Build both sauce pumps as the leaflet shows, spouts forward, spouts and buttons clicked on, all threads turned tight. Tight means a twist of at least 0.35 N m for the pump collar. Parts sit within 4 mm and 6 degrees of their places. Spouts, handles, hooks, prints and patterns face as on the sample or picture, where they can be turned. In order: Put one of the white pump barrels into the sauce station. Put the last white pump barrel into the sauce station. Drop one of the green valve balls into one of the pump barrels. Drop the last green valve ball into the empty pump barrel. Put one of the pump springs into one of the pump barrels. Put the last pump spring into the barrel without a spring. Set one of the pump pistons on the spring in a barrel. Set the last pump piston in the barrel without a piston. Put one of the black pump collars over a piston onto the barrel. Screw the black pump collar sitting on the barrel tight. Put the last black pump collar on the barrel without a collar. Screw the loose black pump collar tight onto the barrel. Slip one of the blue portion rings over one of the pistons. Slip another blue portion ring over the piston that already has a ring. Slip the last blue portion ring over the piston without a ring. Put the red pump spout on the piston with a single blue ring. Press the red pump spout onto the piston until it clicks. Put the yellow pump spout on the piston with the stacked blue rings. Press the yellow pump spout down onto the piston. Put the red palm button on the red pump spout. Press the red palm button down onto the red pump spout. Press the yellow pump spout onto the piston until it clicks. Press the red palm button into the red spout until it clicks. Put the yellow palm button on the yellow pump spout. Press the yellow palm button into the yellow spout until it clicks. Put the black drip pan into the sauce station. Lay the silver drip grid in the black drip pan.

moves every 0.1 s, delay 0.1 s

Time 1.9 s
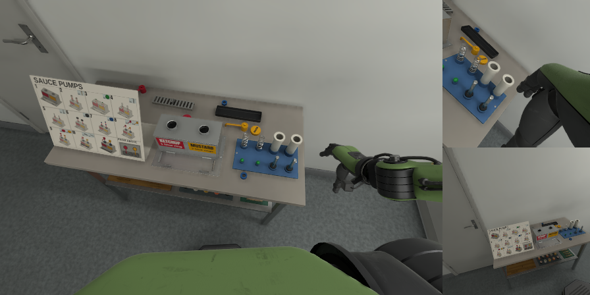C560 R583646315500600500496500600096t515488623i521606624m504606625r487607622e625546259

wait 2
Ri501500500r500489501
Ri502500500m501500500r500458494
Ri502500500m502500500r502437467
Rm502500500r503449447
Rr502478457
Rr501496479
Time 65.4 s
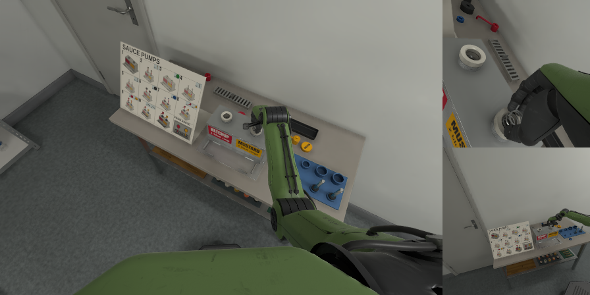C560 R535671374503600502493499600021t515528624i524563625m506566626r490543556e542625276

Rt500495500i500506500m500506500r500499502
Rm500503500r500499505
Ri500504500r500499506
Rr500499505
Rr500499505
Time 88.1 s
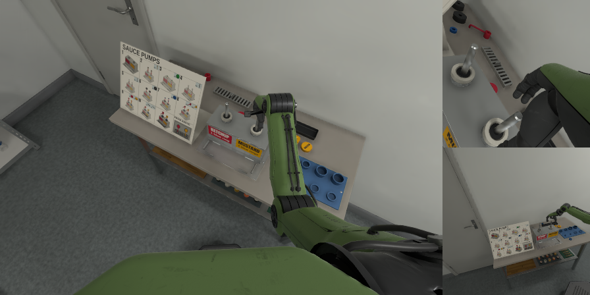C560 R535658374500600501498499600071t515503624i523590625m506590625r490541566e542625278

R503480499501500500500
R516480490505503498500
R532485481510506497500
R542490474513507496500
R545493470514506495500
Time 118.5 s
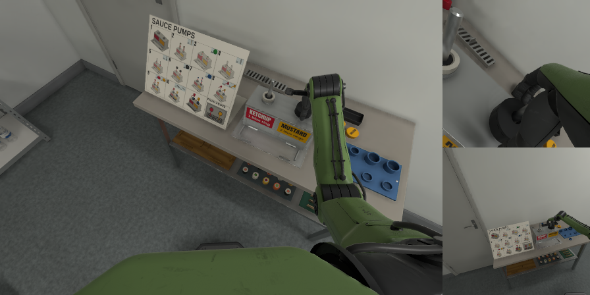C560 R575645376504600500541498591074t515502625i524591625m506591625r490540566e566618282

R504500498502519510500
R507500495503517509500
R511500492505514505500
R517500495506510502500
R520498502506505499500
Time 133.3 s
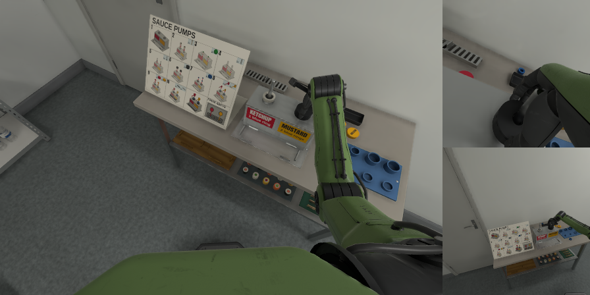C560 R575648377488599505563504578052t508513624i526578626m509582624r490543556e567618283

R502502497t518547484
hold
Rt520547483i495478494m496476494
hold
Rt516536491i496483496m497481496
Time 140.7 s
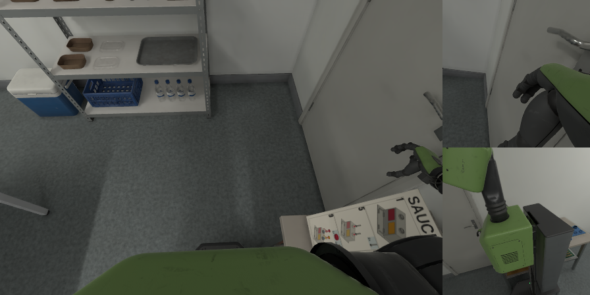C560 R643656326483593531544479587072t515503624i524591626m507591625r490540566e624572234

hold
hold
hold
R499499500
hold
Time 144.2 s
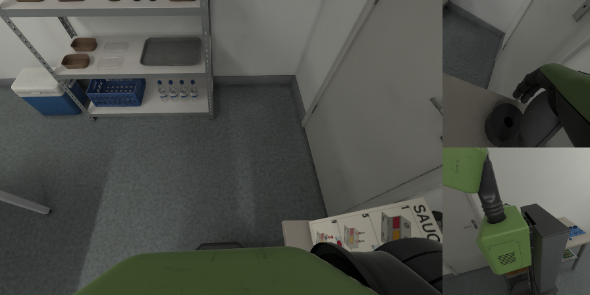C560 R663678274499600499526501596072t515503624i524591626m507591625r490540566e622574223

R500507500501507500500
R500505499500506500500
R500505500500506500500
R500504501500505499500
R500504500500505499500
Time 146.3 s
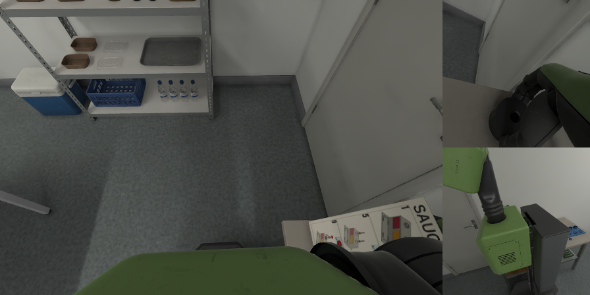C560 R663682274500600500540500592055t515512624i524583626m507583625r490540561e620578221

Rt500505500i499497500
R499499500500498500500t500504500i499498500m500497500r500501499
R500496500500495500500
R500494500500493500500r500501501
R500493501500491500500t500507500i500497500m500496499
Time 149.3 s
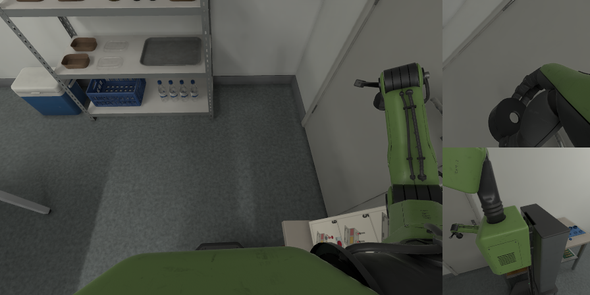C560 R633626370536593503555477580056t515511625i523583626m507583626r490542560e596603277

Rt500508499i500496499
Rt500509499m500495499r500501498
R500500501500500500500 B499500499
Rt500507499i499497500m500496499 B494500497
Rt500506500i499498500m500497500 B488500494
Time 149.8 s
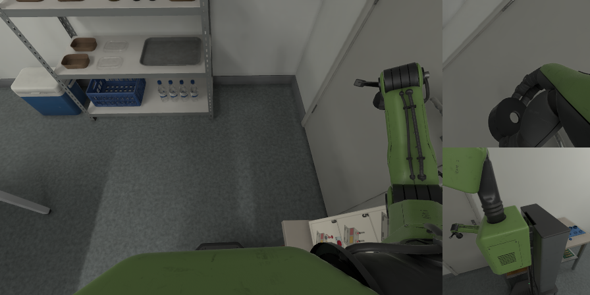C560 R633626370536593503555476580056t515511624i524583625m507582625r490542558e596603276

R500498497t500504500m500498500r500499501 B481500491
Ri500498500r500499502 B475500488
Ri500499500r500499503 B468500485
Rt500505500i500498500 B463501482
Rt501506500 B458501479
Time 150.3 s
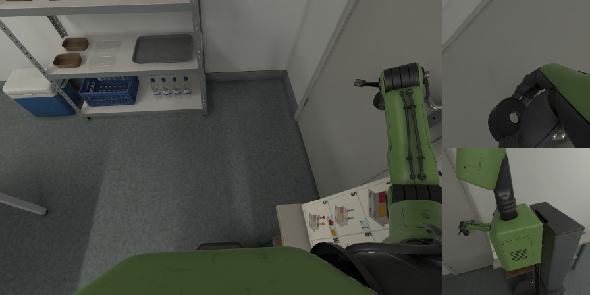C560 R633626369536593503555476580057t515511624i524583625m507583626r490541560e596603276

R501499498m500497499 B453501478
Ri499497500 B448501476
Rr500500499 B443501472
Rt500507500 B440502470
Rm500497500 B437502468
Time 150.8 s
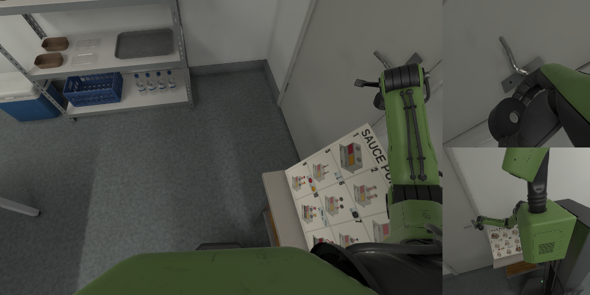C560 R633626369536593503555476580057t516511625i523583625m507582625r490541560e596603276

Rt499508499m500496500r500501499 B434502468
Ri500496500 B431502468
Rr500501498 B429502465
Rt500507500i500497500 B428502464
Rt500505500m500497499 B428502464
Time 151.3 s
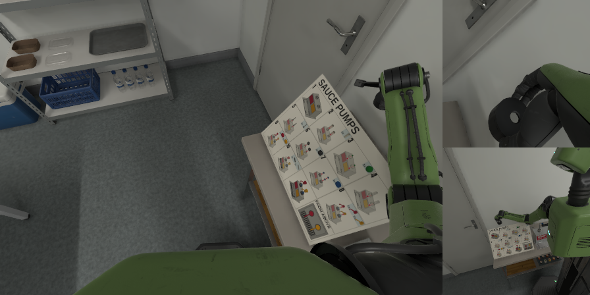C560 R633626370536593503555476580056t515511624i524583625m506582626r490543558e596603276

Rt500504500i499498500r500499501 B428503464
Rm500498500r500499502 B429503465
Rr500499503 B429502467
Rt501507500i500497500m500497500 B431502468
Rm500496499r499500500 B434502466
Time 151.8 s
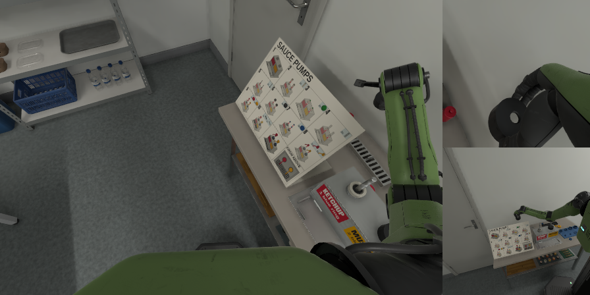C560 R633626370536593503555476580057t515511624i523583625m506583626r490541560e595603281

Rr500500499 B437502468
B440502471
B443502473
B447502475
B453501478
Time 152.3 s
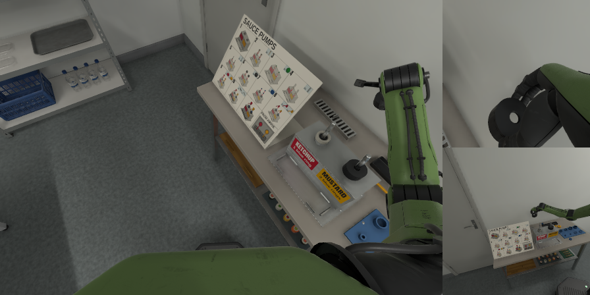C560 R633626370536593504555476580056t516511625i524583625m506582625r490541560e596603277

B458501480
B463501482
R499500502 B468501484
B475501489
R499500501 B481501492
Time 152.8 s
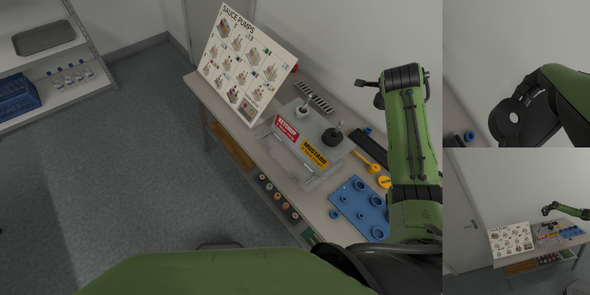C560 R633626370536593504555476580056t516511625i524583625m506582625r490541560e596603277

B487501494
B494501496
hold
Rt499507500r500501499
hold
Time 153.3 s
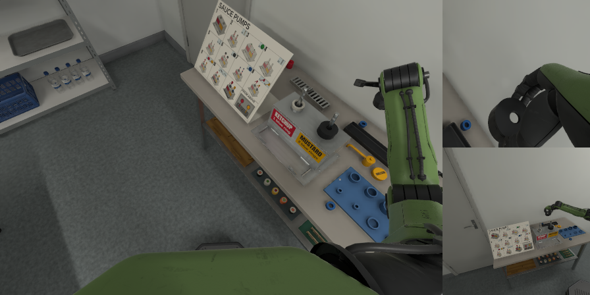C560 R633626370536593503555476580056t515511625i524583625m506582625r490542559e596603276

hold
Rt500508499
Rt500509499i499496500r500500499
Rt500510499m500496500r500500498
Rt500508500
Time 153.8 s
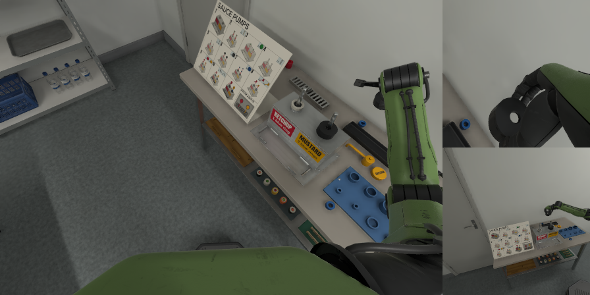C560 R633626370536593503555476580056t515512624i523583625m506583625r490542558e596603276

Rt500507500i499497500
Rt500506500r500500501 B500500500
R495498501500500501500t500505499m501497499r500500502
R487495504499500502500t500507499
R477491507499499504500t500508499i500496500m500496499
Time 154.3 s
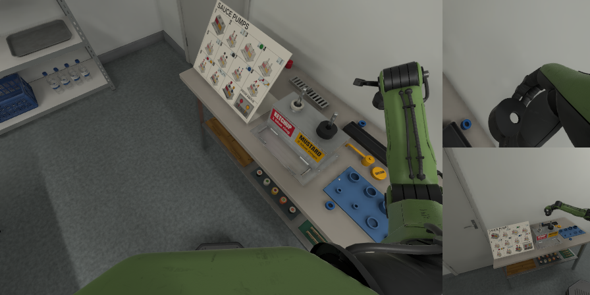C560 R630625371534594503555477580056t515511624i523583625m507582625r490542558e595604278

R467488509499499506500r500500499
R461485510498499507500i500497500
R458484511498498508500t501506500m500497500
R456484511499497508500r500500501
R455483510499496508500t500505500i499498500
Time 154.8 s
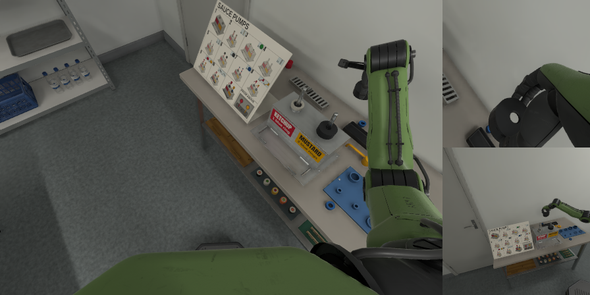C560 R612619375523597501555486582056t515511624i524583626m506583626r490542558e588604285

R455483509499496508500r500499502
R456482509499495508500
R456481509499495507500t500506500i500497500
R457480509499495507500t500507500
R459481509499495507500r500500499
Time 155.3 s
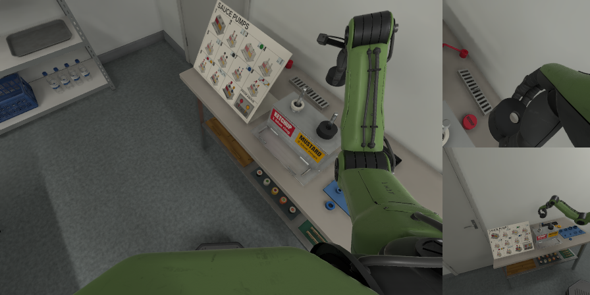C560 R585608380508600501549495587056t515511625i523583626m506582626r490541560e572603298

R462484508499495507500m501496499r500501499
R470493506499496505500t500507499
R481503504499497503500
R491507502t500508499r500500499
R497504501500500501500t500507500
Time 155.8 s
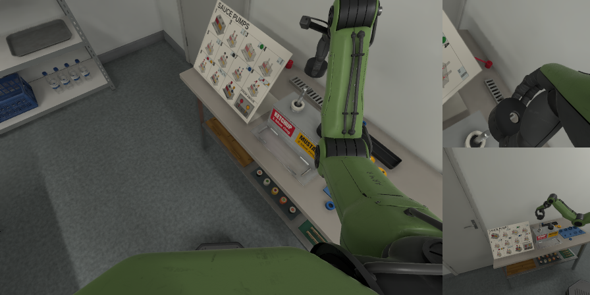C560 R572605383500600500543500590056t515511624i524583626m507582625r490542559e564602303

R499501500t500506500m500497500
Rr500500501
hold
R500506500
R500515500t501505500r500499501
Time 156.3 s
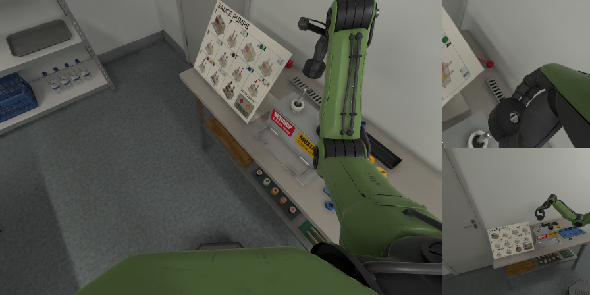C560 R571607383500600500543500590057t515511624i524583626m507583626r490542559e564602302

R500525500
R500532500
R500535500
R499533500501499500500t500507499
R499526500r500501500
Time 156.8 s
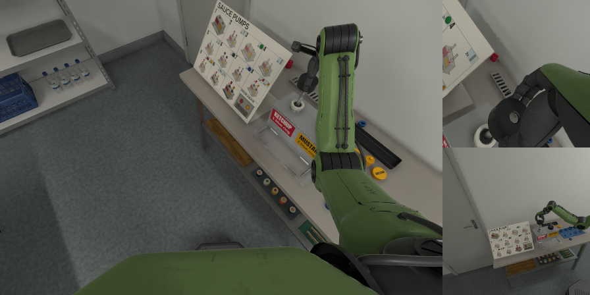C560 R571623383500600500543500590057t516511624i524583626m507582626r490541560e564609296

R500519499r500501499
R500518499t500506500
R499521500500499500500t500505500
R499526500r500499501
R500530500500499500500t500504500i499498500m500498499r500499502
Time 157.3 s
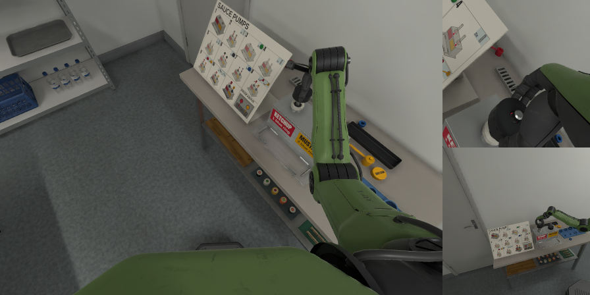C560 R571636383499600500542500591057t515511624i524583626m507582626r490542559e563613292

R500528500500499500500t500505500
R500521500500499500500
R500512500t500507500i500497500m500497500
Rt500509500i500496500m500496500r500501499
Rm500495499r500501498
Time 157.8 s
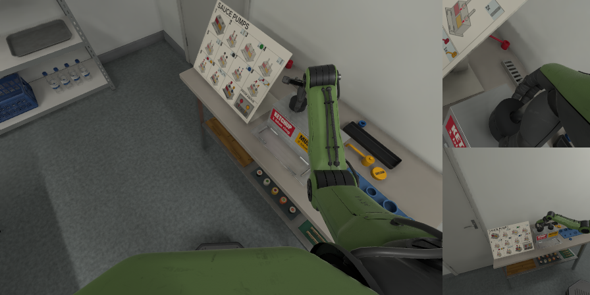C560 R571645383499600500540500592057t515511624i523583626m507583625r490541561e562615289

Rm500495499r500501497
Rt501507499m500496499
Rt500503500i500498500m500498500r499500500
Rt500501500i500501500m500501500r500500502
Rt500499500i500502500m500502500
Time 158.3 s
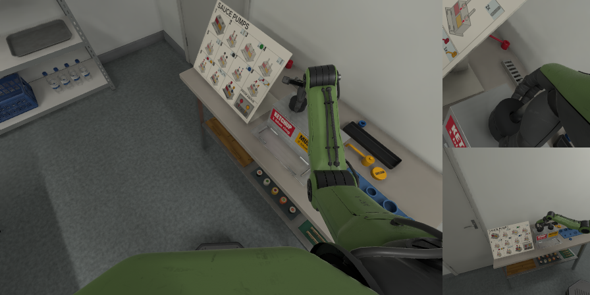C560 R571645383499600500540500592057t515511624i524583626m506583625r490542558e562615289

Rt500498500i500503500m500503500
Rt500496500i500504500m500504500
Rt500492500i500507500m500507500r500499502
Ri500505500r500498504
Rt500496500r500499504
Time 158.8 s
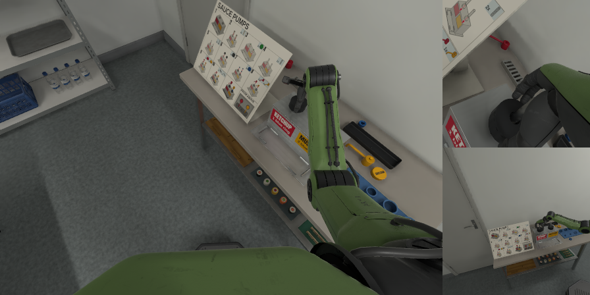C560 R571645383499600500540500592070t515505625i524590626m506589625r490542561e562615289

Rr500499504
hold
R502501499501505503500
R504502497501513507500
R508501494503516508500
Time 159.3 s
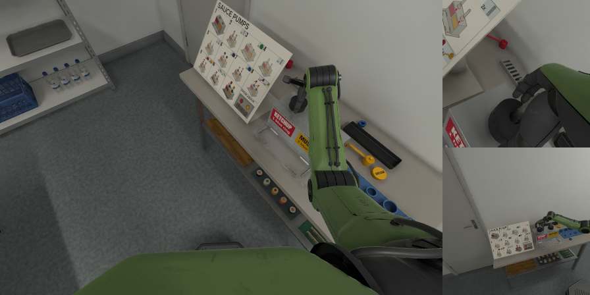C560 R572645383496600501546501589074t515502625i524591626m506591625r490540566e563615289

R513500493504515506500
R517500496505511503500
R520499504505505500500
R508500508503501500500
R487501508502500503500
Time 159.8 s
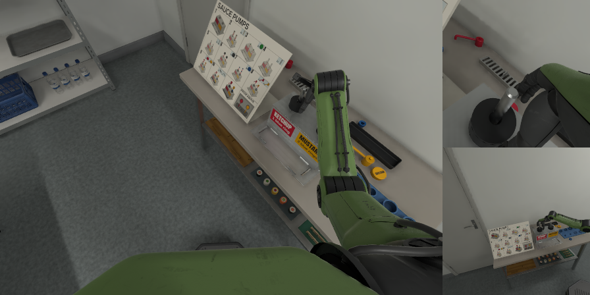C560 R579646383490599510562498578074t514502624i524591626m506591625r490540566e567615286

R476501512501499505500
R477501518500499505500
R481499512497500504500t504504501
R483495495492499503500
R494495482492501501500t501502500
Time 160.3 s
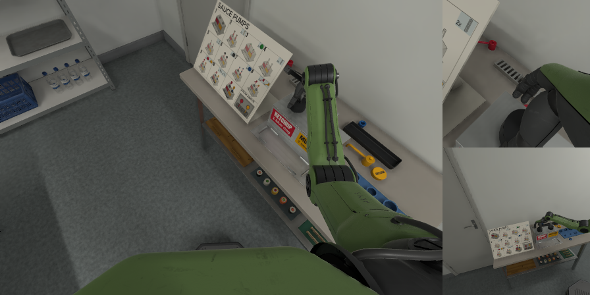C560 R568645386482598505561507579074t515503625i524591626m506591625r490540566e561613291

R511499476496503498500t500500499
R519502472499506498500
R516503469500508499500t499499500
R516503480503504497500i499495500
R520503502507496493500i499493500
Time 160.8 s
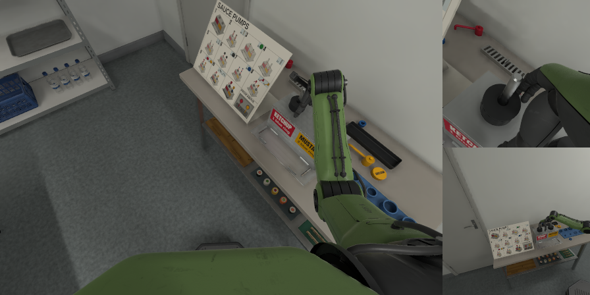C560 R575646374486599506568506573075t515502624i524593625m506592625r490540566e567618282

R517501520507493493500i500498500
R510500526503495497500
R496500522501497501500i500501500
R481501513500499504500
R475500511500499505500
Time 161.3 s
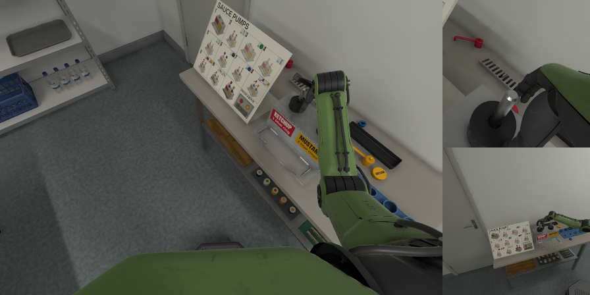C560 R578646383489599511562498579076t512500624i524591625m506592625r490540566e567615286

R477500517501500505500t504503501
R481499512497500505500t505504501
R483496495492500503500
R494496481492501501500t501502500
R511499476496503498500t499500500
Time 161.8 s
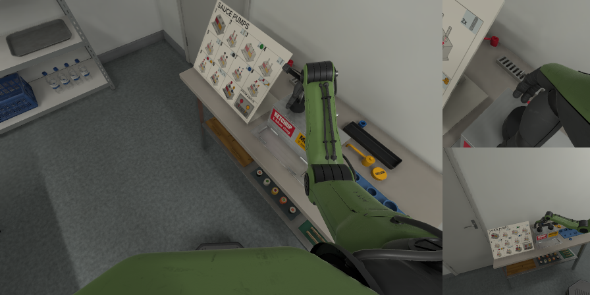C560 R567645385481598504561509579073t516503625i524591625m506592625r490540566e561613291

R519501473499506497500
R516502469500508499500
R516503480503504497500m500498500
R521503502507496493500i499493501m500499500
R518501519507493493500i500498501
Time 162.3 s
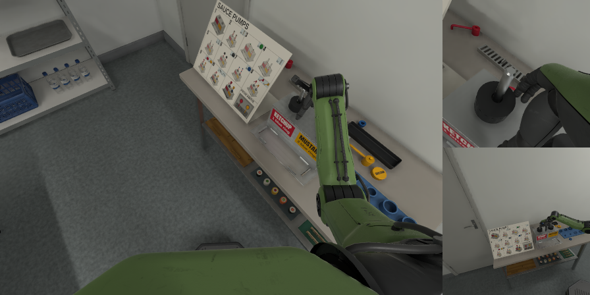C560 R578646376489599509566501575074t515502625i524591625m506591625r490540566e569618281

R510500525503495497500
R495500522501497501500i500501500
R480501513500499504500
R475500511500499505500
R478500517501500506500t504503500
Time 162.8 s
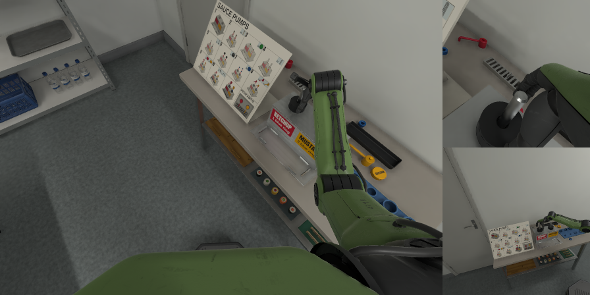C560 R575647385487599510562500579076t512500624i524591626m506591625r490540566e566615287

R482499512497500505500t504503500
R483495495492499503500t504504500
R494496481492501501500t501501500
R511500476496504498500
R519502473499506498500t499499500
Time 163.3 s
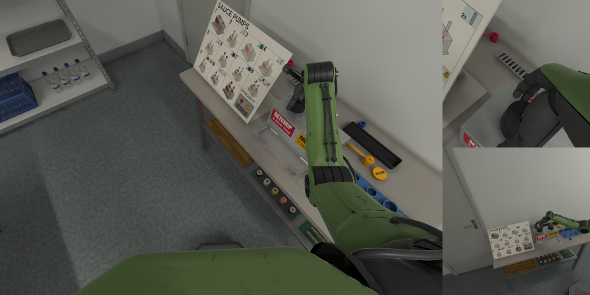C560 R569645383482598502562509578074t516503624i524591626m507592625r490540566e561614291

R516502469500508499500
R516502480503504497500i500495500
R520503502507496493500i500493501
R518501520507493493500i500498500
R510501526503495496500
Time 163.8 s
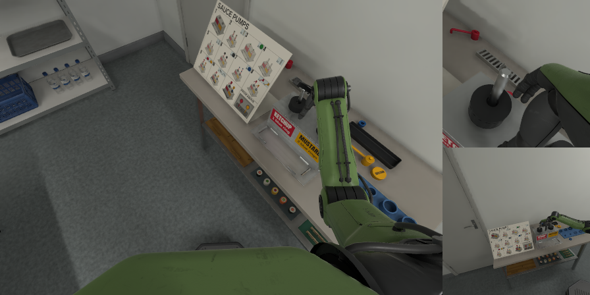C560 R580647378491599510564498577074t515502624i524590625m507591625r490540566e569617282

R495500522501497501500i500501500
R480500512500499504500
R475500511501499505500
R478500517501500505500t504503501
R482499511497500505500t504504501
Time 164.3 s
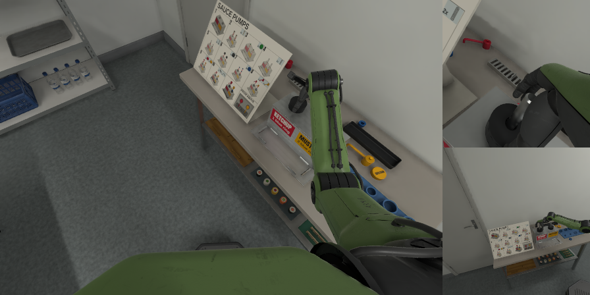C560 R572647388484598511561501579077t513499624i524591625m507591625r490540566e563614290

R483495496492500503500t503505501
R494496482492501501500t501502500
R511499476496503498500t499500500
R519502472499506498500
R516503468500508499500
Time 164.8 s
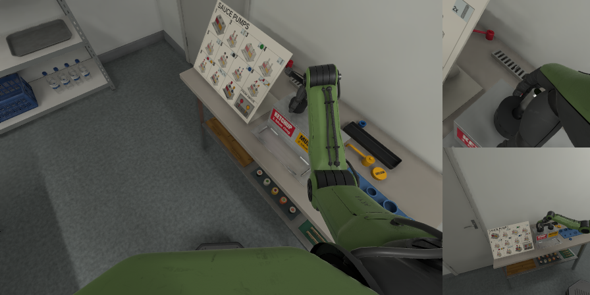C560 R571646380484599503564508577075t516503625i524593625m507593625r490540566e563615289

R516503480503504497500
R520503503507496493500i499494501
R517501520507493493500
R510500526503495497500i499500500
R496500522501497501500i500501500
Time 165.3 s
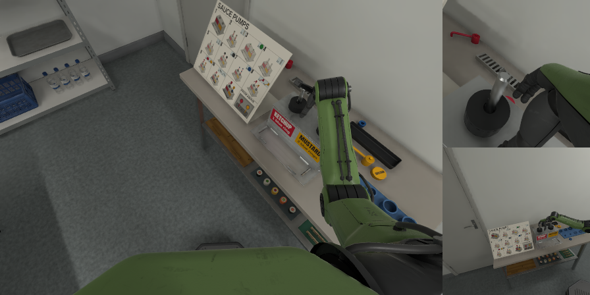C560 R580647380491599511563497577073t515502625i524590626m507591625r490540566e569618282

R480500513500499504500
R475500510500499505500
R478501517500500505500t505503501
R481499512497500505500t505504500
R482495496492500503500
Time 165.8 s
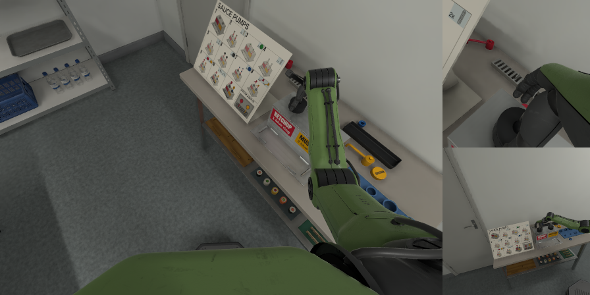C560 R570647388482598509561504579075t515501625i524591626m507591625r490540566e562613291

R494496481492501501500t501502500
R511499476496503498500t499499500
R519502472499506497500
R516502468500508499500
R516503480503504497500i499495500
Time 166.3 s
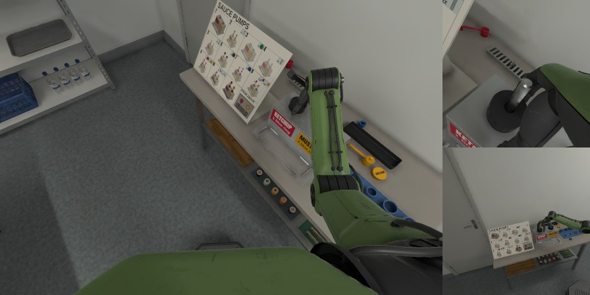C560 R573646377484599503566508575077t516503624i524597625m507592625r490540566e564616286

R521503503507496493500i499493501
R518502513507494493500
R509501508504497497500i501500500
R502500502501499499500i500501500
hold
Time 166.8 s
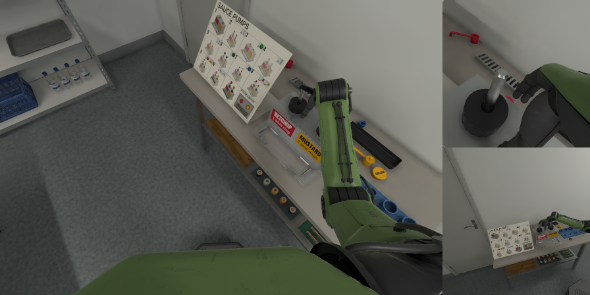C560 R581647377491599511563497577074t516502624i524591626m507591625r490540566e570618280

hold
R500501507500499500500
R500501518500498500500
R493501520500498502500
R480501513500499505500
